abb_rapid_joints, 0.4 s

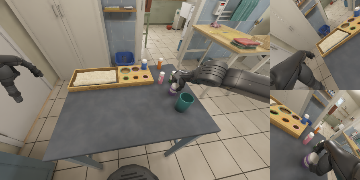R joints 109 73 -98 123 -125 66 -116, 512 -308 65, 10 0 -99, 99 -9 10, 36, tips 16 21 124, 23 72 125, 6 71 126, -10 41 60, -21 41 55. L joints 92 68 -47 122 77 -99 47, 457 299 202, 0 0 -100, -100 0 0, 96, tips 15 12 123, 23 -105 124, 6 -106 126, -10 -40 66, -21 -39 60. Torso joints 170. Base. Head -9 37. Camera 169 -13 449, 66 -12 -74, -15 -99 3
T_ROB_R: MoveAbsJ [108.8,73.1,-97.8,123.0,-125.3,65.8,-116.4], vmax, fine, tool0;
T_ROB_R: g_MoveTo 36.2;
T_ROB_R: Set_thumb [15.6,20.7,123.8];
T_ROB_R: Set_index [23.4,72.2,125.2];
T_ROB_R: Set_middle [6.2,71.5,125.6];
T_ROB_R: Set_ring [-9.9,40.9,60.3];
T_ROB_R: Set_little [-21.3,40.5,54.6];
T_ROB_L: MoveAbsJ [92.3,67.6,-46.7,122.1,76.5,-98.6,47.3], vmax, fine, tool0;
T_ROB_L: g_MoveTo 96.0;
T_ROB_L: Set_thumb [14.7,11.9,123.0];
T_ROB_L: Set_index [23.5,-105.3,124.0];
T_ROB_L: Set_middle [6.4,-106.4,125.6];
T_ROB_L: Set_ring [-9.9,-40.1,66.5];
T_ROB_L: Set_little [-21.0,-38.9,59.8];
Set_torso [170.4];
Set_base [0.0,0.0,0.0];
Set_head [-8.9,37.5];

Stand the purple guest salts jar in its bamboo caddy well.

T_ROB_R: MoveAbsJ [110.7,72.9,-96.2,122.7,-122.4,67.8,-118.0], vmax, fine, tool0;
T_ROB_R: g_MoveTo 21.1;
T_ROB_R: Set_thumb [16.4,26.8,123.4];
T_ROB_R: Set_index [23.7,69.4,124.2];
T_ROB_R: Set_middle [6.2,68.2,125.0];
T_ROB_R: Set_ring [-10.0,40.7,60.2];
T_ROB_R: Set_little [-21.0,40.0,54.8];
T_ROB_L: Set_thumb [14.7,12.2,123.4];
T_ROB_L: Set_index [23.4,-105.9,125.0];
T_ROB_L: Set_middle [6.4,-106.7,125.5];
T_ROB_L: Set_ring [-9.9,-40.2,66.4];
T_ROB_L: Set_little [-20.8,-38.8,59.8];
